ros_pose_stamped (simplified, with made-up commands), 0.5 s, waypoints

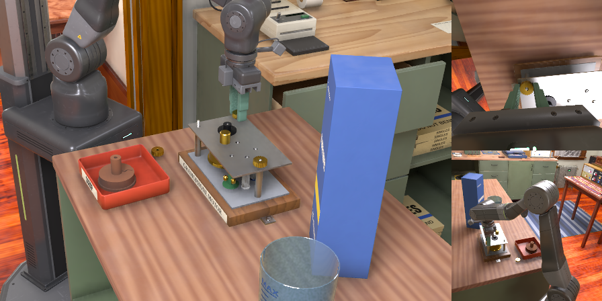R 556 41 121, 0 0 -100, 89 -45 0, 27. Base. Camera 1363 -1047 850, -52 68 -52, 78 63 3
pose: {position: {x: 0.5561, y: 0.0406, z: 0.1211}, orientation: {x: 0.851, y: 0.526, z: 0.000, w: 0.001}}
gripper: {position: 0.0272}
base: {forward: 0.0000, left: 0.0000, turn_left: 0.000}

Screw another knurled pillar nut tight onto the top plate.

pose: {position: {x: 0.5549, y: 0.0426, z: 0.1215}, orientation: {x: 0.952, y: 0.305, z: -0.001, w: 0.001}}
gripper: {position: 0.0422}
base: {forward: 0.0001, left: 0.0001, turn_left: 0.000}
